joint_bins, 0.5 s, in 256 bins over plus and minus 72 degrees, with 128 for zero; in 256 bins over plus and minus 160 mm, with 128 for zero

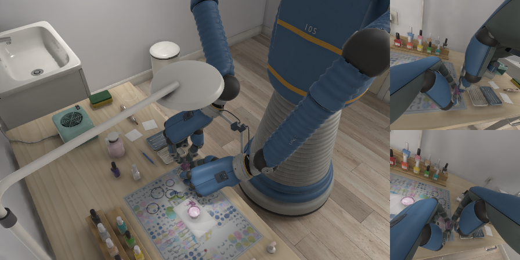R joints 99 -2 54 76 68 68 -66, 771 34 80, 0 -2 -100, 90 -43 1, 0, tips 26 57 198, 30 92 200, 11 72 101, -18 69 90. L joints 100 11 15 86 -51 38 63, 772 48 25, 5 -77 -64, -100 -7 0, 11, tips 27 -48 197, 29 -98 200, 11 -72 101, -19 -69 90. Torso joints 281. Camera 1138 621 932, -40 -57 -72, -81 59 -1

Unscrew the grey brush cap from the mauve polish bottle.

131 144 123 137 119 80 72 0 128 128 128 128 128 128 128 128 128 128 128 128 128 128 128 128 128 128 128 0 128 128 128 128 128 128 128 128 128 128 128 128 128
